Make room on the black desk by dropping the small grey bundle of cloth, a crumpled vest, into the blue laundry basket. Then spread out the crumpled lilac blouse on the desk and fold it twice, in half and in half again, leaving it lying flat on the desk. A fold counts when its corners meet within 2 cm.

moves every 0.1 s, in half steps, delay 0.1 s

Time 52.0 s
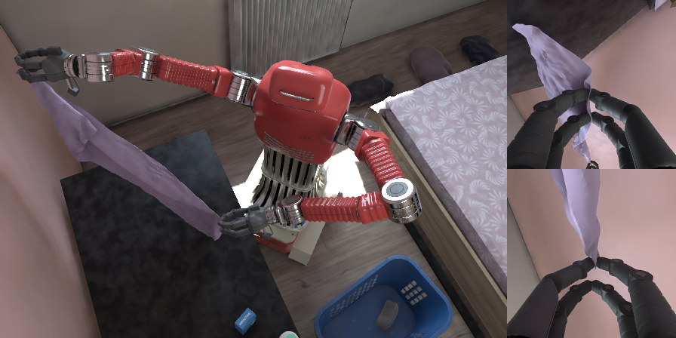C562 R348746453405525518474465410000t519499647i518513647m482505649r482495649e413791497 L482849373406528482497440420000t518500646i518490647m482494647r482504647e609791377

R482554518471492482500t500514492i500478490m500475486r500525486 L506472435467486498500
R484564514475496477500t500513493i500480491m500477488r500523488 L502474437469486494500e489480511
R485574510478498473500 L498476436471486492500e487484508
R485582510480498468500 L496476436472486489500e483484508
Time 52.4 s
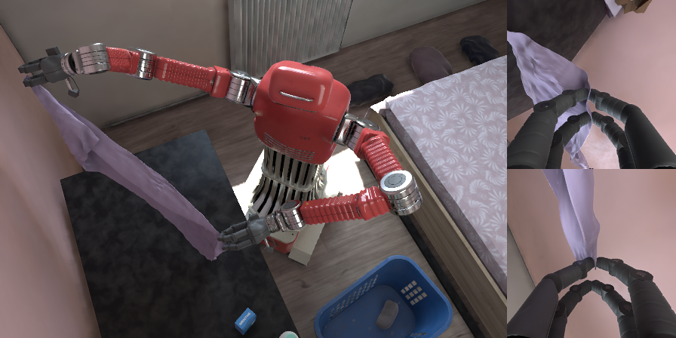C562 R344761455410543508470453417000t519499647i518513647m482505649r482495649e410798502 L483844358409525467502423437000t518500646i518490647m482494647r482504647e606786379

R487586512482498468500t500514492i500479490m500475486r500525486 L494476438472486487500e479486507
R487588510482500468500t500517490i500475487m500472483r500528483 L494478438474484485500e477486507
R487590508481500466500t499519488i500472485m500469480r500531480 L494478436474484487500e474490505
R487588508483500466500t500521487i500468482m500466477r500534477 L494480438474486487500e474498501
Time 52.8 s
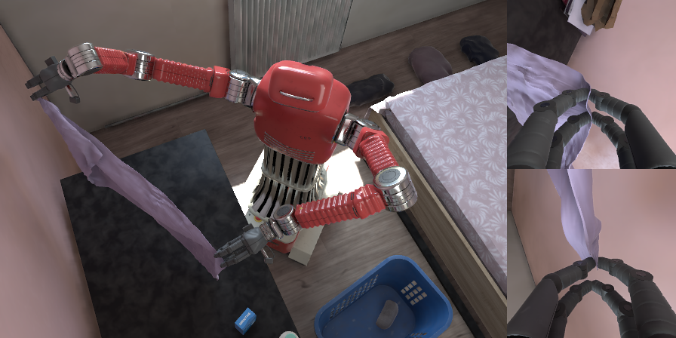C562 R342782457423564500459450424000t519501646i518512646m482505648r482495648e407806507 L481839343416526452500412453000t518500646i518490647m482494647r482504647e601783381

R491588507485500466500t500517490i500473486m500469481r500531481 L497480442474488487500e476498501
R493586507489500465500t500518489i500470484m500466478r500534478 L498480450478488487500e478496503
R495590507493500465500t500516491i500473486m500469481r500531481 L499482458480490486500e480498503
R498588502495502464500t500519489i500469483m500466478r500534478 L500484466482492488500e486500500
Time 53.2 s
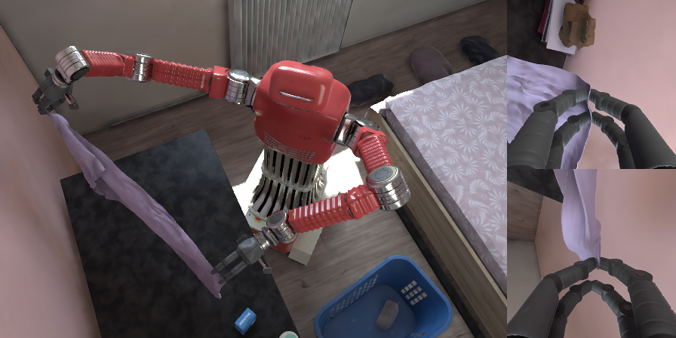C562 R340802458442582494446456428000t519502645i518512647m482505648r482495648e405813510 L480836332423525441493405469000t518500646i518490647m482494647r482504647e597783381

R500586502497502462500t500513493i500477489m500473485r500527485 L502486467485494490500e490502499
R502584502499502464500t500514492i500476488m500472484r500528484 L502486471487494490500e490502499
R500578502500502468500t500512493i500477489m500474485r500526485 L501490476489494489500e490502499
R500566502498502472500t500510495i500481492m500477488r500523488 L501488478489496491500e492502499
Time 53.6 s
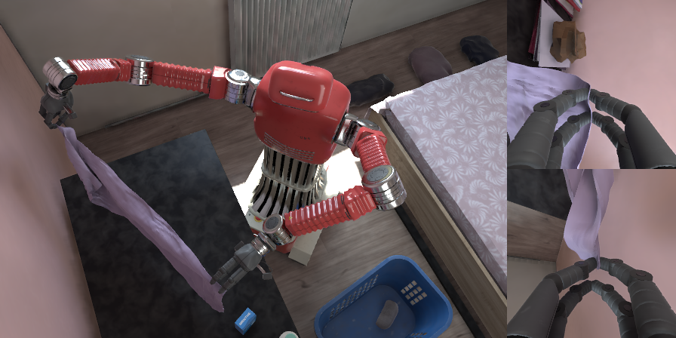C562 R341822457466594493435471430000t519502645i518512647m482505648r482495648e404817510 L480834324428524435487403478000t518500646i518490647m482494647r482504647e594783381

R502546502499500480500 L502492486491498493500e496502499
R502526502500500488500i500481491 L501494492496498497500e499506496
R502508502499500494500 L502494498
R500500502
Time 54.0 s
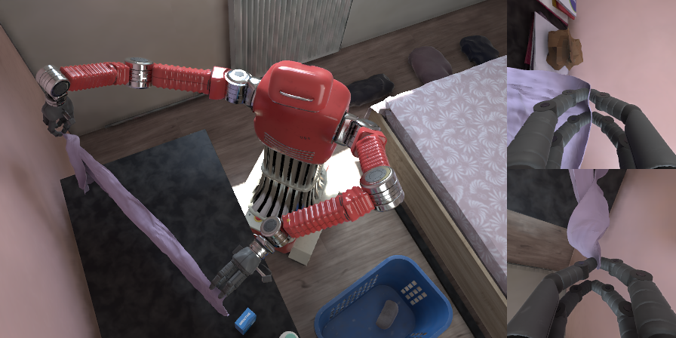C562 R341830457476597493432478430000t519502646i518513647m482505649r482495649e403818509 L480833322430524433484403482000t518500646i518490647m482494647r482504647e594784381

hold
hold
hold
hold
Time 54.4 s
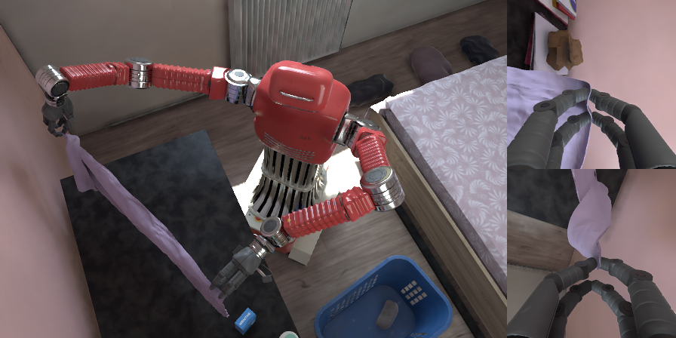C562 R341830457476597493432478430000t519502646i518513647m482505649r482495649e403819509 L480833322430524433484403482000t518500646i518490647m482494647r482504647e594784381

hold
hold
hold
hold
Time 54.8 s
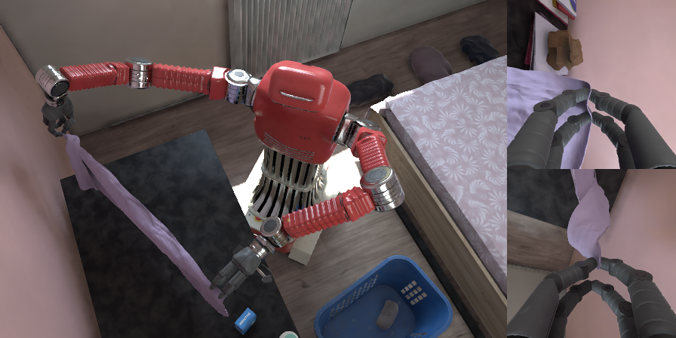C562 R341830457476597493432478430000t519502646i518513647m482505649r482495649e403819509 L480833322430524433484403482000t518500646i518490647m482494647r482504647e594784381

hold
hold
hold
hold
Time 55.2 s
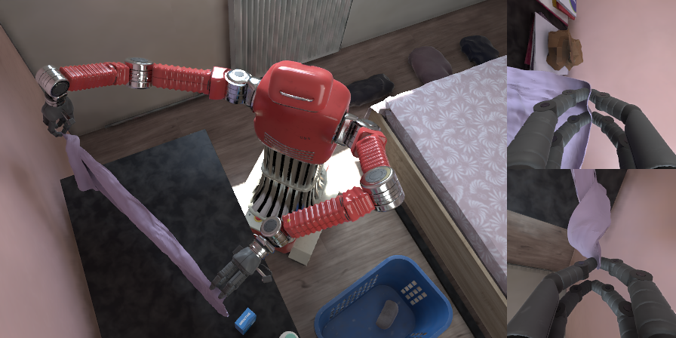C562 R341830457476597493432478430000t519502646i518513647m482505649r482495649e403819509 L481833322430524433484403482000t518500646i518490647m482494647r482504647e594784381

hold
hold
R505506505500500498500 L503506506
R509518507501500496500 L507518509e512522484
R516536512503502494500 L512534515e524546471
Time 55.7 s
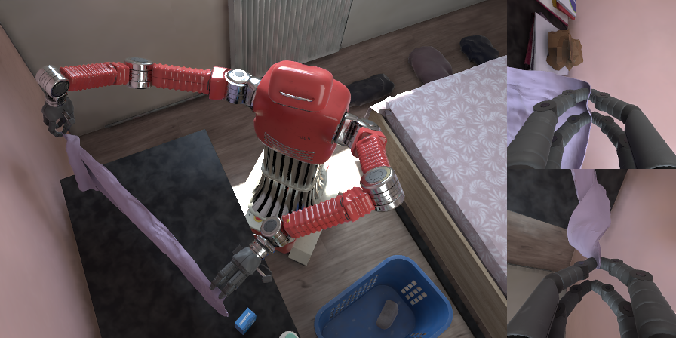C562 R342831458477597493432479430000t519502646i518513647m482505649r482495649e403820510 L481834322430524433484403482000t518500646i518490647m482494647r482504647e595786379

R522552515503502490500 L519548520e530560466
R529564524504502485500 L526560529498500498500e532558470
R535566534504502483500t500513493i500477489m500474485r500526485 L533562536
R540562543504502481500t500515491i500473486m500470482r500530482 L540558543e538552479
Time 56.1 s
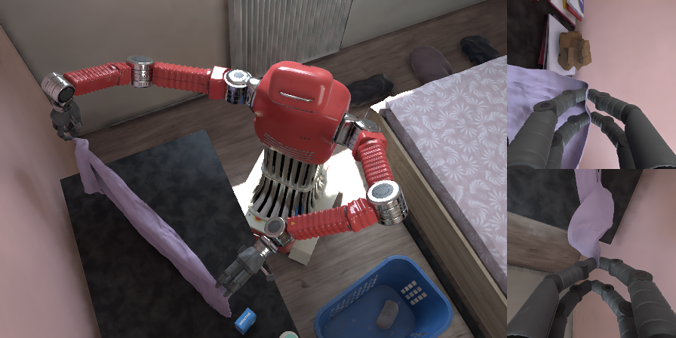C562 R347844462486599497429487430000t519502646i518513647m482505649r482495649e403826519 L485846327430524433483403483000t518500646i518490647m482494647r482504647e602797373

R542558547504502481500t500517489i500470483m500467479r500533479 L544554547e540556481
R547558548505502479500t500519488i500467481m500464476r500536476 L547554550e537544487
R545554549505502479500t500521486i500464478m500461473r500539473 L547550550500498500500
R543554551505502479500t500522485i500462476m500460471r500540471 L547552548
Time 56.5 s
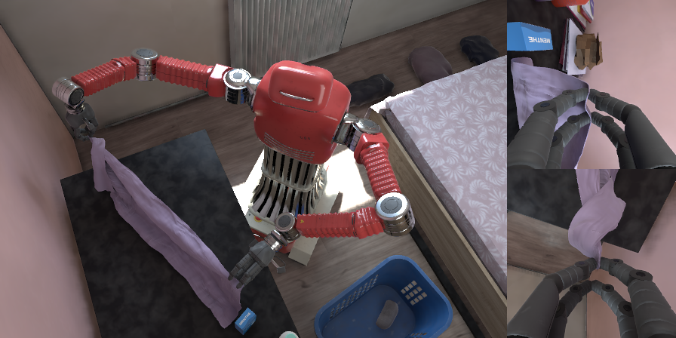C562 R357857472500600500427500431000t519502645i518513647m482505648r482495648e406830532 L495859337430524433484403483000t518500646i518490647m482494647r482504647e609807370

R545554549505502479500e510504529 L547552548e539560489
R545554549505502479500 L547550548e539566491
R542554547505502479500t500519487i500465479m500463474r500537474e518504542 L544550545e530554496
R538552545505502477500t500521487i500464478m500462473r500538473 L540548545e530560498
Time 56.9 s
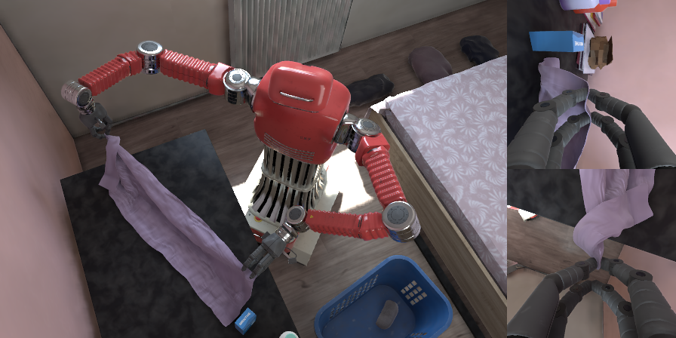C562 R367870482515599505427514433000t519503645i518513647m482505648r482495648e410832542 L505871348431524432483403482000t518500646i518490647m482494647r482504647e617819368

R536548542505502475500t500522485i500462476m500460471r500540471 L538546543498500500500e528560498
R537550540507502475500t500519487i500465479m500463474r500537474 L540554541e522558501
R535550540507502477500t500513493i500474487m500471483r500529483 L537550540e525558505
R536550544507504477500t500509495i500480491m500478488r500522488 L540548543500498498500e529562506
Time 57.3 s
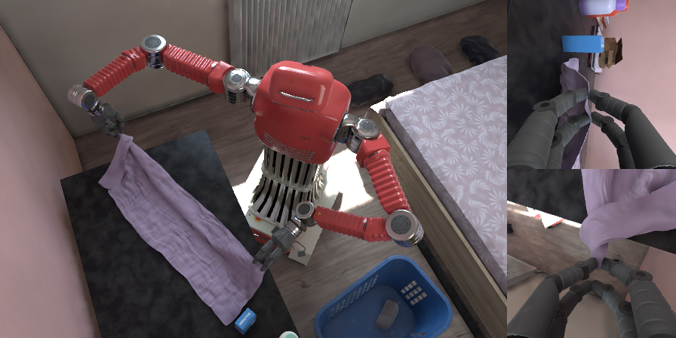C562 R375880490531595508430528435000t519503645i518513647m482505648r482495648e412832546 L513881355431524432483403483000t518500646i518490647m482494647r482504647e621829368

R536548542507504477500 L539548539e525560509
R531548536507502477500r500523488 L535548536e528564515
R526542531505502479500 L530546530e526556515
R523534525506502481500 L526546527e516548514
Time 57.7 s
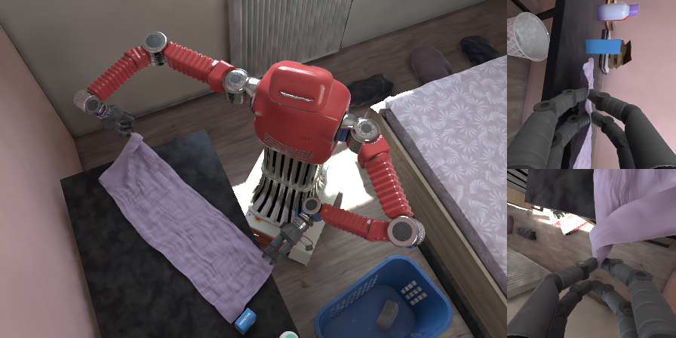C562 R383892499547587512435544438000t519503645i518513648m482505649r482495649e413832549 L521892364432525431483403483000t518500646i518490647m482494647r482504647e628842370

R517532522504502483500 L519544522e512546515
R514528516504502485500 L514540516e514546516
R512520513504502487500 L512532513e510536513
R507512507503500492500 L509522509
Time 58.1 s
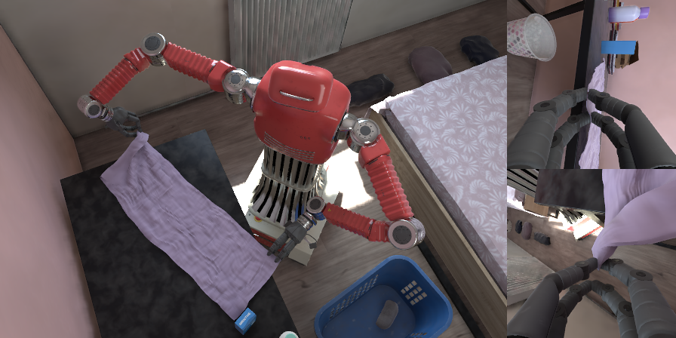C562 R388899503558580514440554441000t519503645i518513648m482505648r482495649e413832548 L526902369432525431483403482000t518500646i518490647m482494647r482504647e631853373

R502508504501500496500 L505514505
R502502504500500498500
hold
hold
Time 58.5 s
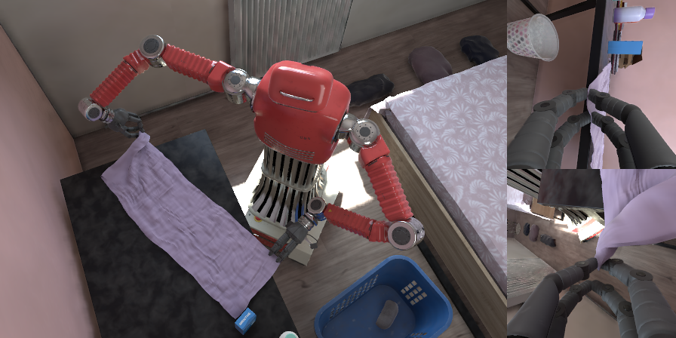C562 R389901504562577515443557442000t519503645i518513648m482505648r482495649e412833547 L527906370432525431483403483000t518500646i518490647m482494647r482504647e632856374

hold
hold
R500498500
hold
hold
R500498500
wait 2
Rr500522488
Rt500501498i500486493m500486492r500514492
Rt500488501i500497497m500502496r500498496
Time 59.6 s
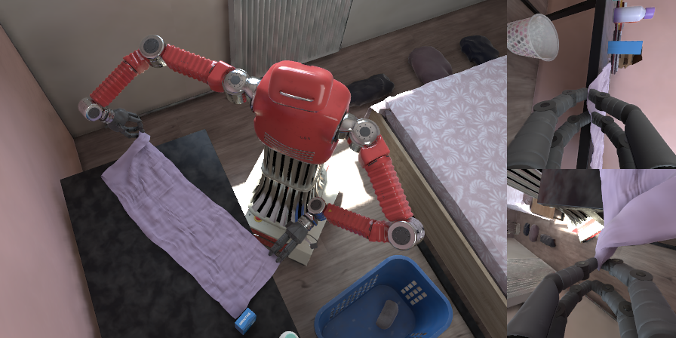C562 R389901504562577515443557442000t519502645i518513648m482505648r482495649e412833547 L527906370432525431483403482000t518500646i518490647m482494647r482504647e632856374

Rt500484501i500505499m500513498r500488498
Rt500480502i500507500m500513499r500487499
Ri500508501
Rt500494500
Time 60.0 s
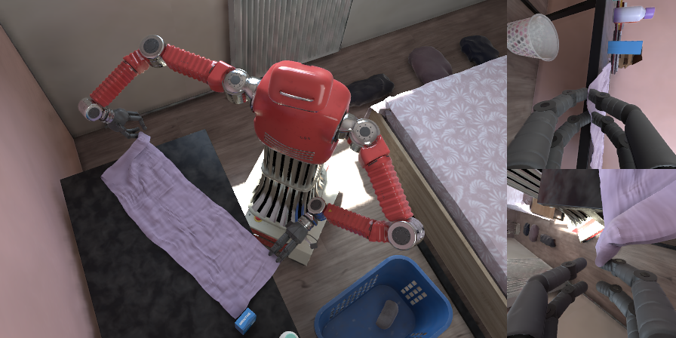C562 R389901504562577515443557442020t519481647i518518647m482517646r482483646e412833547 L527906370432525431483403482000t518500646i518490647m482494647r482504647e632856374

Rt500499500i500501500
Rt500501500m500501500
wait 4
R498496502
R497492504
R495484509498500502500
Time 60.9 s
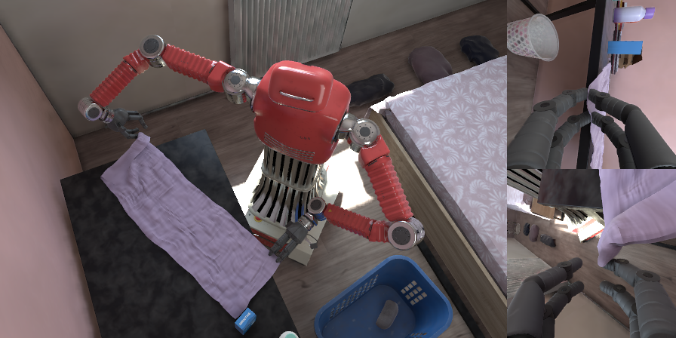C562 R388901505562577515443557441022t519481647i518519647m482519647r482481647e412833547 L527906370432525431483403482000t518500646i518490647m482494647r482504647e632856374

R493476511497500504500
R497464506493498509500
R500454498490498515500
R502450488487498522500
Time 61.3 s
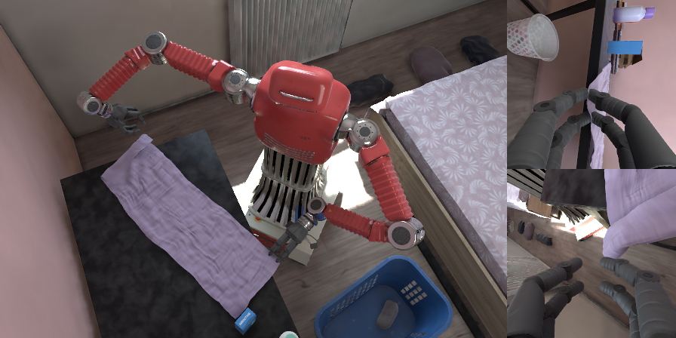C562 R387895506558581512440552439022t519481647i518519647m482519647r482481647e414832550 L527906370432525431483403482000t518500646i518490647m482494647r482504647e632856374

R503454473483498526500e521500534
R498466456481498527500
R497478444479498527500
R494484436479498527500
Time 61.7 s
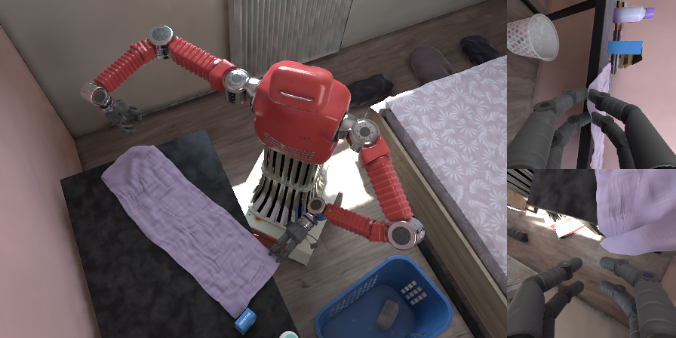C562 R386887496538593501432528432022t519481647i518519647m482519647r482481647e418831557 L527906370432525431483403482000t518500646i518490647m482494647r482504647e632856374

R493488432480498529500
R494492438483498526500
R495492448484498520500
R495494462488498516500
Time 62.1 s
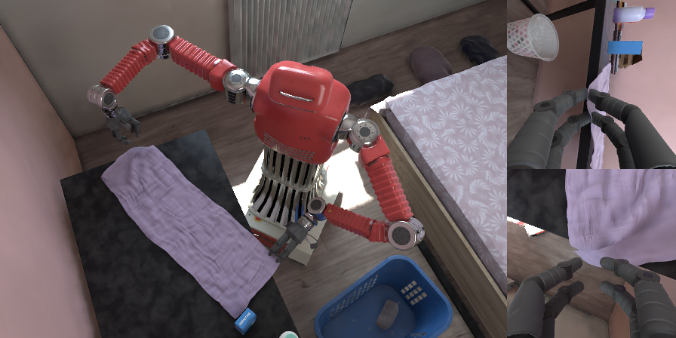C562 R384886482520597489430506429022t519481647i518519647m482519647r482481647e418831557 L527906370432525431483403482000t518500646i518490647m482494647r482504647e632856374

R497496478493498511500
R499496490497500504500
hold
hold
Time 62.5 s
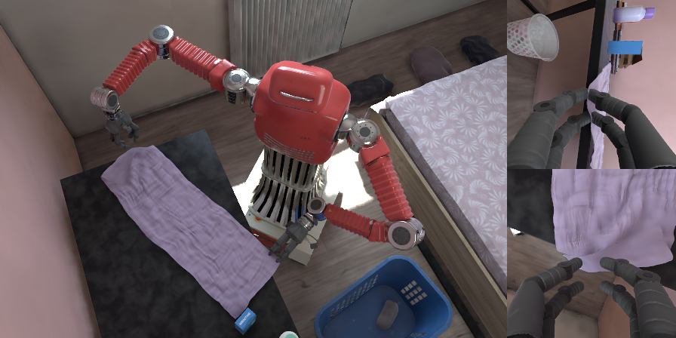C562 R383885479515598486430500428022t519481647i518519647m482519647r482481647e418831557 L527906370432525431483403482000t518500646i518490647m482494647r482504647e632856374

hold
hold
R493502481502498504500t500497500i500503500m500503500r500497500
R486504453507494507500
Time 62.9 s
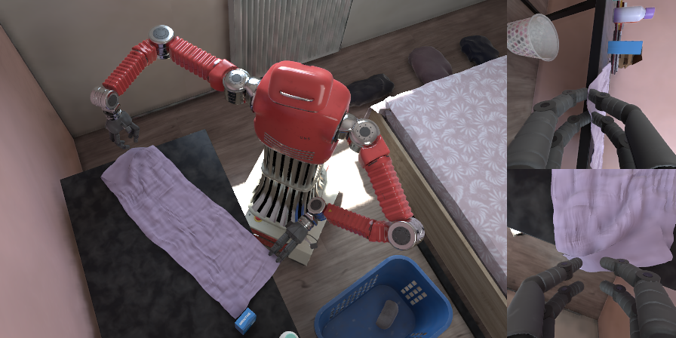C562 R383886478514598486431500428023t519480647i518519647m482519647r482481647e417831556 L527905370432524431483403483000t518500646i518490647m482494647r482504647e632856374

R478508424509492511500
R470510407512490515500
R469512403512490517500
R475516404512490517500
